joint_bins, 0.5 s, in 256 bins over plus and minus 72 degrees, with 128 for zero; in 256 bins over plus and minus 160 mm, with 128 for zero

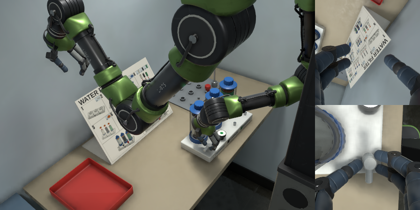R joints -51 -22 106 -34 -68 -131, 282 -90 872, -7 -23 -97, -99 -9 9, 17, tips 0 -15 145, 12 18 147, -12 18 146. L joints 3 31 113 -5 -106 -156, 610 225 1259, 4 -21 -98, 90 43 -6, 49, tips 0 34 146, 12 -33 146, -12 -32 147. Torso joints 789. Base. Camera -221 695 1774, 56 -57 -60, -75 -66 -6

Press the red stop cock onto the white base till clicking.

110 130 152 117 83 145 101 128 113 128 128 139 128 128 139 128 128 128 128 128 128 128 101 128 128 128 128 128 128 128 128 128 128 128 128 128
